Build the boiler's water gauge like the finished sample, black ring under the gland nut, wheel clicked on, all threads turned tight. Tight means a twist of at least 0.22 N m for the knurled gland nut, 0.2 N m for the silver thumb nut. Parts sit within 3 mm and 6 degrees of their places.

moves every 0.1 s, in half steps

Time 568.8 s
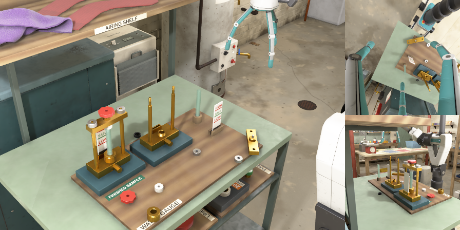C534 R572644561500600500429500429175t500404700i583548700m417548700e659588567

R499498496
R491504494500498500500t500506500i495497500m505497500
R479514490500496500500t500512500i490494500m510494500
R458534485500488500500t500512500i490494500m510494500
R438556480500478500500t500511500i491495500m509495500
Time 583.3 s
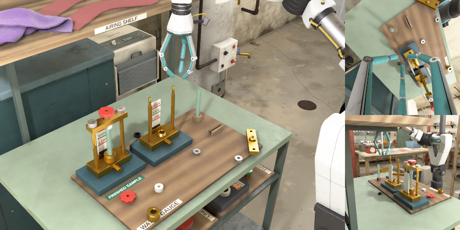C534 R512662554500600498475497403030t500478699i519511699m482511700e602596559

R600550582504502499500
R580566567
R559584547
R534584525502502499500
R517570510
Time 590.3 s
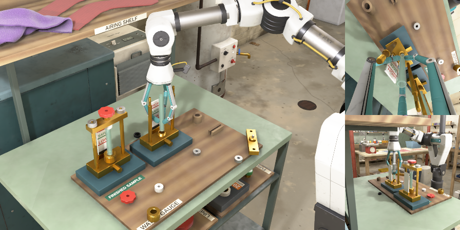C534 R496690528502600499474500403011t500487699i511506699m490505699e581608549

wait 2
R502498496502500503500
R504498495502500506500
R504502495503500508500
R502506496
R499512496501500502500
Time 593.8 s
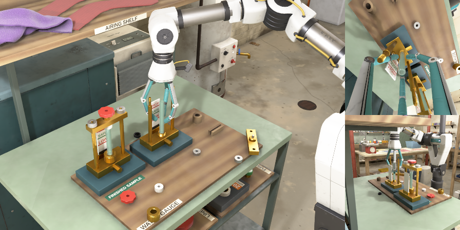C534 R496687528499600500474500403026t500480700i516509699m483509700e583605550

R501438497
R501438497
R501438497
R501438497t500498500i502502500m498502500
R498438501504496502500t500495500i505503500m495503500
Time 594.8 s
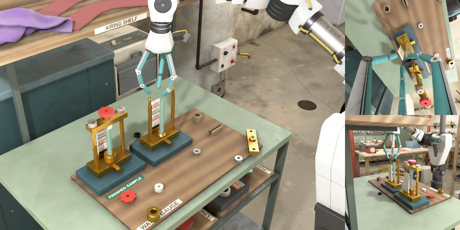C534 R492664532495600506484505401036t500475700i521512699m479512700e583596544

R462524536514444510500
R467540537514440510500
R469548540514440510500
R469554543515444507500
R471562542513448505500
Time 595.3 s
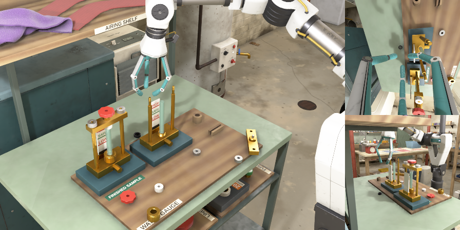C534 R484671541486598511522514403036t500475700i521512699m479512700e583601547

R474574540512454507500
R478588532509458506500
R486600522508464504500
R493604512506468501500
R497604507504474499500
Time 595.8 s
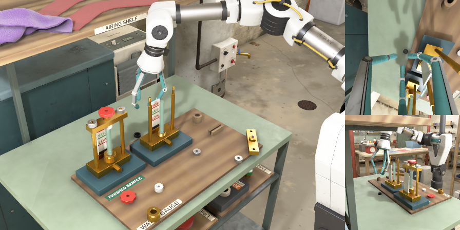C534 R479689548480597512548520415036t500475700i521512699m479512700e582611552

R498600504501478494500
R495594503498480489500
R486582500494482480500
R474570498489486473500
R469554494487490470500
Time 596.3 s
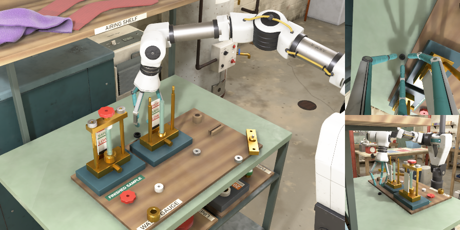C534 R478707549487599507561513422036t500475700i521512699m479512700e576624550

R469538494486492473500
R480520492491496480500
R490508492
hold
R502498499500500500500
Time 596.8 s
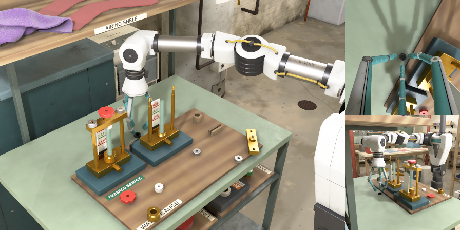C534 R474713547500600500564500423036t500475700i521512699m479512700e563636535

R503498498
R503498498
R502500496501498502500
R501506494501494502500
R503514493501488502500
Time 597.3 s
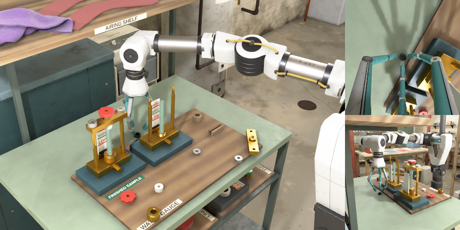C534 R475713547500600500565500424036t500475700i521512699m479512700e564636535

R503520493500486500500
R503524493500486500500
R502524496
R502522496
R502516496
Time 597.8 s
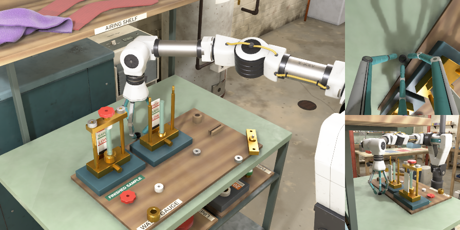C534 R475718547500600500571500429036t500475700i521512699m479512700e564638536

hold
hold
hold
Rt500506500i496498500m505497500
Rt500512500i491495500m510495500
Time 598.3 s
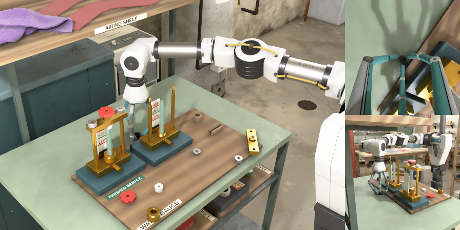C534 R475719547500600500571500429030t500479700i519511699m482510700e564639536

Rt500507500i490494500m509495500
Rt500505498i494496498m506496498
Rt500508497i490495496m510494496
Rt500512495i487493494m514493494
Rt500511496
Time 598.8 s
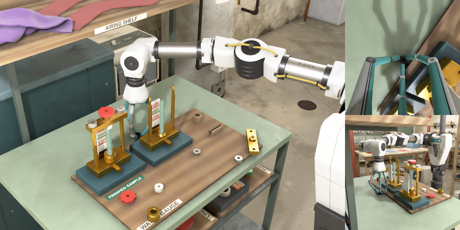C534 R475719547500600500571500429019t500485699i515509699m486509699e564639536

Rt500510497m513492495
Rt500509498
Ri486492495
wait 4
R503498498
hold
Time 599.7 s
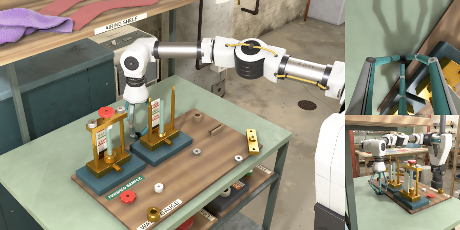C534 R475719547500600500571500429019t500485699i515509699m486508699e564639536

hold
hold
R504484495
R505470497501502502500
R513452494505506507500
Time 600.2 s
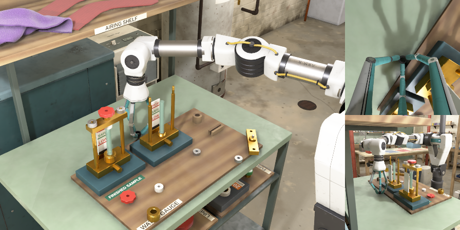C534 R475717547499600500570501429019t500485699i515509699m486508699e564638537

R520444494509510513500
R529438492511512517500e559420569
R533432492511514519500e564416565
R536424492511516519500e563416554
R534416496510516518500e559418540
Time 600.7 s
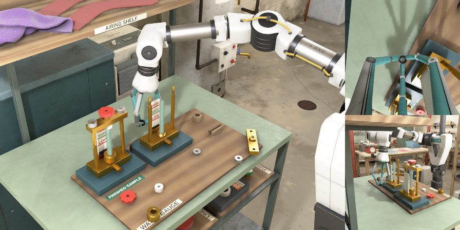C534 R480704547488599508563514424019t500485699i515509699m486508699e576622549

R527406504505514511500e542434522
R519398506501512502500
R513394501495518496500
R512392489491528494500
R517396472489540495500
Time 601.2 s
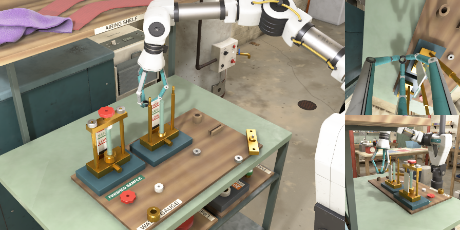C534 R483684547488599509552514416019t500485699i515509699m486508699e581610550

R522402461489550498500
R524412454489556498500
R524422450488558496500
R527434448485560493500
R532448444484560491500
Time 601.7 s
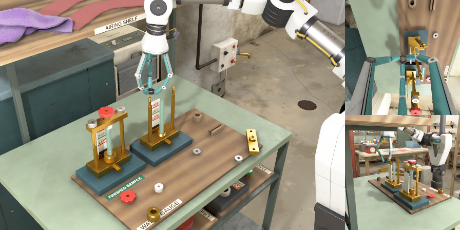C534 R488668538493600504517506402019t500485699i515509699m486508699e582601547

R539474444487556492500
R546500447491550494500
R543516456495542496500
R535520466496538498500
R521514478496532498500
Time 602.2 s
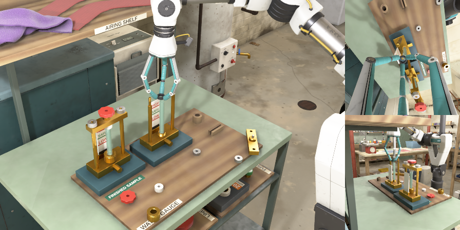C534 R496669530496600501485500401019t500485699i515509699m486508699e586598548

R510504486496528498500
R503498491496520498500
hold
hold
R501498497
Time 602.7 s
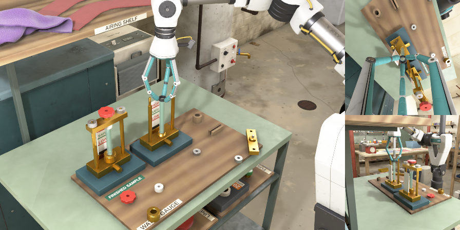C534 R497669528497600499474498403019t500485699i515509699m486508699e586598548

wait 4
R498498497
hold
hold
hold
Rt500509497i487492495m514492494
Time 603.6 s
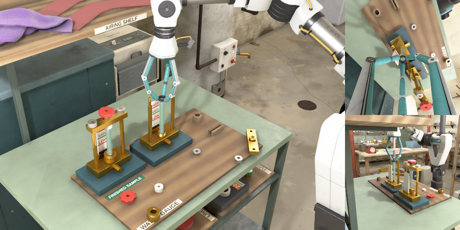C534 R497669529497600499474498403019t500485699i515509699m486508699e586598548

hold
hold
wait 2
R501502497
R501506497i486494495m512492495
R501510497
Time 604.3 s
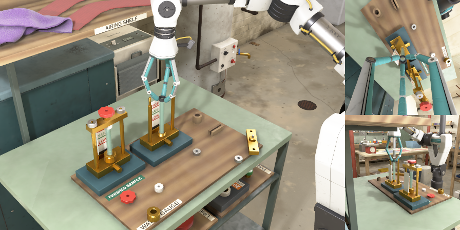C534 R497669529497600499474498403019t500484699i515508699m487508699e586598548

R501512497
R501514497
R501514497
R501510497
Ri488492495
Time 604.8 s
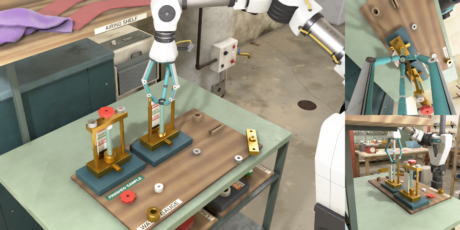C534 R497672529497600499474498403019t500485699i514509699m486508699e586599549

hold
hold
R501518497
R501540497
R501564497e494522509
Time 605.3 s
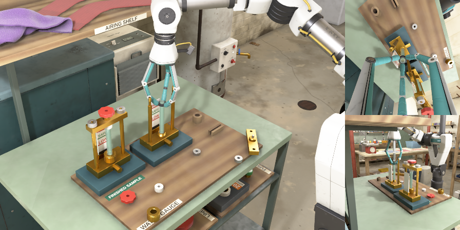C534 R497675529497600499474498403019t500484699i515508699m486508699e586600549

R501576497e491530511
R499582496e491534511
R499584496
R499582498
R499576498
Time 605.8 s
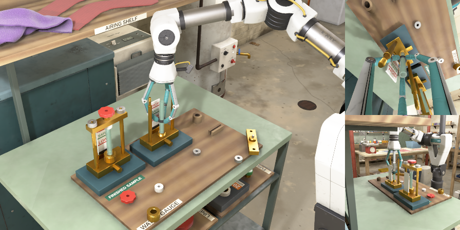C534 R497691529498600499474498403019t500484699i515508699m486508699e584606551

R501560497
R502546496
R501526497
hold
hold
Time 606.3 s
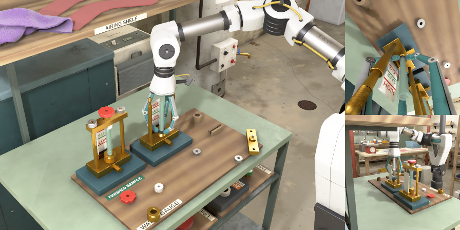C534 R497700529497600499474498403019t500484699i515508699m486508699e583610553

hold
hold
Rt500504499i493497498m507496498
Rt500500501i500500501m500500501
Rt500499500i501500500m499500500
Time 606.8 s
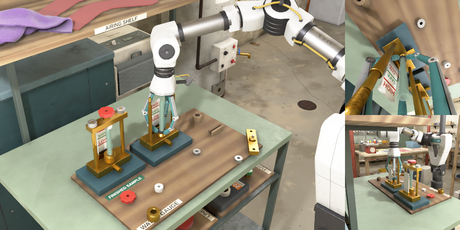C534 R497700529497600499474498403022t500483700i516509699m485508700e583610553

Rt500499499i501501499m499501499
Rt500498499i502501499m499501499
Rt500497500i502501500m498501500
Rt500495500i504502500m496502500
Ri502502501
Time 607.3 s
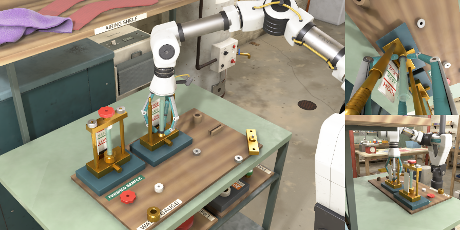C534 R497700529497600499474498403031t500478699i519511699m482510699e583610553

Rt500498500m497502500
Ri500500501
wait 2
R501476497
R501450497
R501418497
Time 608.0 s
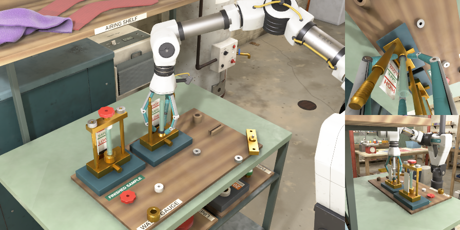C534 R497698529497600499474498403033t500477699i520511700m480512699e584609552

R501396497
R501382497
R499376496500498500500t500496501i503502500m497502501
R501374494502486499500t500492501i507504500m494504501
R503376491502472499500m495503500
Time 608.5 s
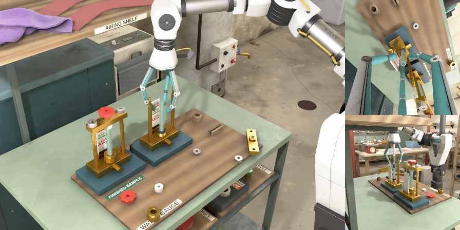C534 R497676529497600499476498403041t500473700i523513700m477514700e586600549

R512394482502458499500
R521420474502450499500
R530462455502438499500
R535502437502426499500
R532536413502404499500e499508506
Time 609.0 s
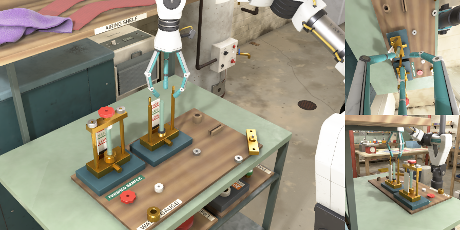C534 R501662523498600499511500401048t500469700i527515700m474515699e588595548

R526556393503382501500
R519566378503366501500
R511568371503358501500
R505566373502354499500
R502566372502352499500
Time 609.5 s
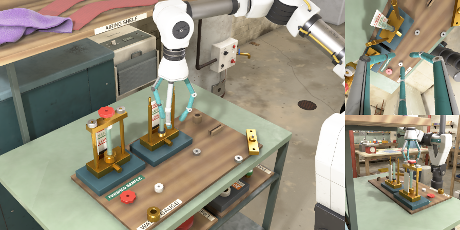C534 R504674501499600500583501445048t500469700i527515700m474515699e582600546

R502568372502352499500
R502570372502352499500
R501574371502356499500
R501580374502362499500
R500584384500376500500e444558443
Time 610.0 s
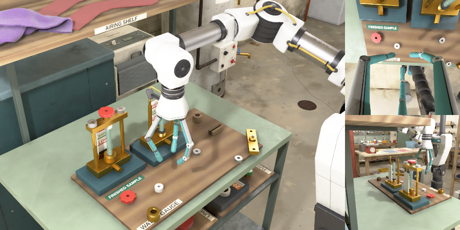C534 R504689477500600500592500540048t500469700i527515700m474515699e570611536

R501586398500394500500e452556448
R501576427500422500500e464550462
R502564453500448500500e476542475
R500540476498472501500e489526491
hold
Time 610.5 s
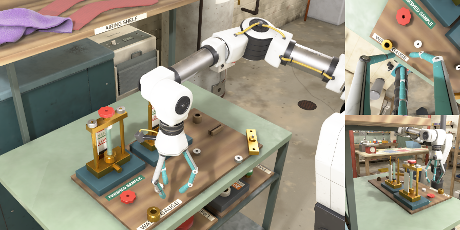C534 R504703462500600501559499581048t500469700i527515700m474515699e563620529

hold
hold
R502498499500500500500
hold
B500505500
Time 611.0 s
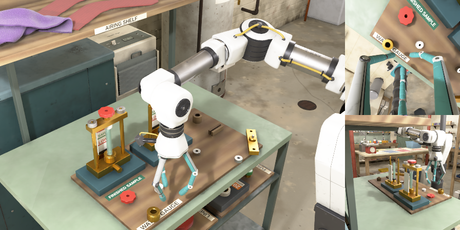C534 R504704462500600500557500582048t500469700i527515700m474515699e563621529

B500517500
B500532500
B500540500
R489504483 B500537500
B500523500
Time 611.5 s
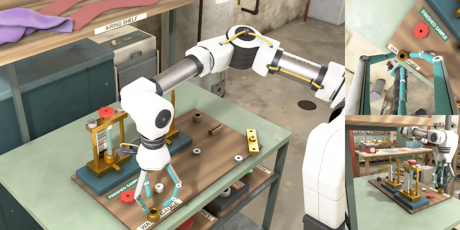C534 R492705449501600500557499582048t500469700i527515700m474515699e551621517

hold
hold
hold
hold
hold
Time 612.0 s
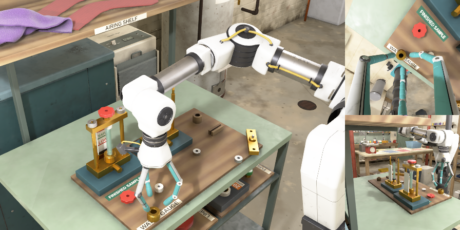C534 R494704452500600499557501582048t500469700i527515700m474515699e552620519

hold
hold
hold
hold
hold
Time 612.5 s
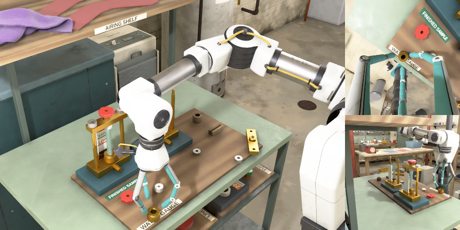C534 R492704450500600500557500582048t500469700i527515700m474515699e551621517

R502500499 B500500500
R504510499
R506522501
R506534501
R506540501
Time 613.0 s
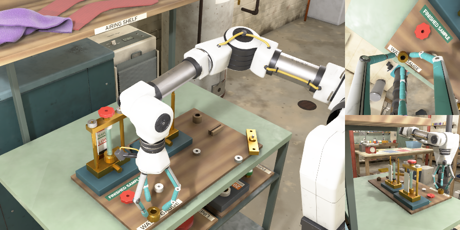C534 R493708451500600500557500582048t500469700i527515700m474515699e551622517

R504538499
R503530498
R503520498
R502512499
hold
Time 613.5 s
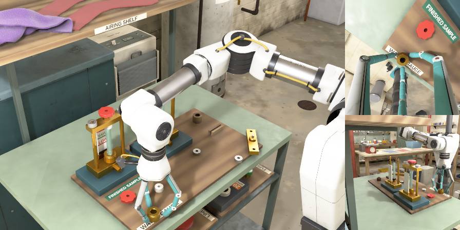C534 R493713451500600500557500582048t500469700i527515700m474515699e550625518

hold
hold
Rt500507500i494497500m505497500
Rt500512500i490494500m509494500
Rt500507499i494497499m505497500
Rt500505498i493496498m506497498
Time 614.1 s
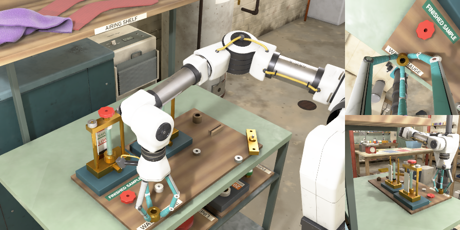C534 R493714451500600500557500582033t500477700i520512700m480511700e550625518

Rt500511496i486492495m513493496
Rt500514496i482489494m517490494
Rt500510497i486491495m513492496
Rt500510497m512493496
Ri486491495
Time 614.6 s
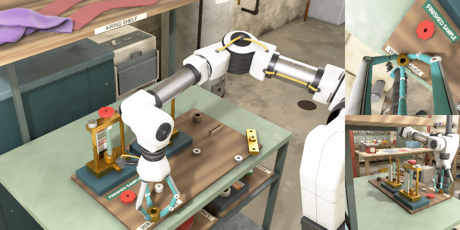C534 R493714451500600500557500582031t500479699i519512699m482511699e550625518

hold
hold
R502478503500496500500
R505458514500492500500
R510432536501480502500
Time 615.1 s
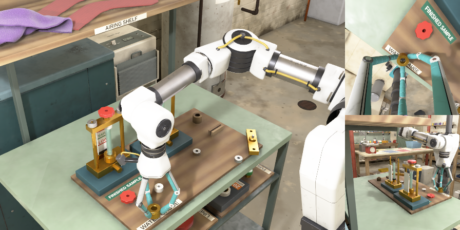C534 R494710452500600500555500583031t500479699i519511699m482511699e551624518

R517418561501470502500
R524412585500458500500t500511497i484490494m514491495
R530412601500450500500t500513496i482488493m516490494
R531416609502444499500t500515496i480487492m518489493
R532420614503440501500
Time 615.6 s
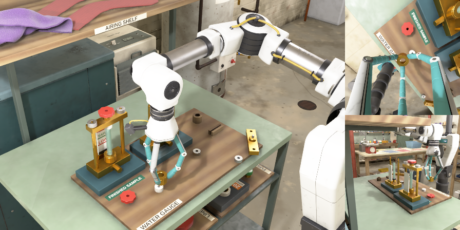C534 R498694470499600500527500596030t500479699i519511699m482511699e560617531

R532424618503436501500i480488492
R531426619502434499500
R529428621502432499500
R526428620502430499500
R524428620503430501500
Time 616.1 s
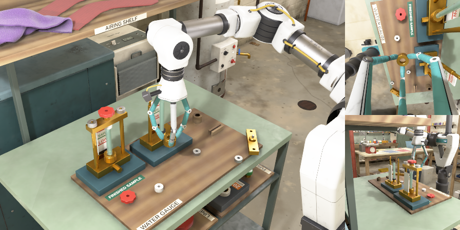C534 R504680494499600500482499598030t500479699i519511699m482511699e575614545

R517426621503432501500
R507426621503436501500
R496426619503438498500e545480523
R478432607503444498500
R462442594503452498500
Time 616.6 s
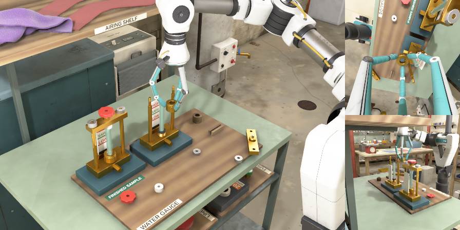C534 R504666518499600501443499582030t500479699i519511699m482511699e585611552

R457468575503462501500
R459494557503472501500m518488493
R472522536503480501500
R484536518503486501500
R492542506
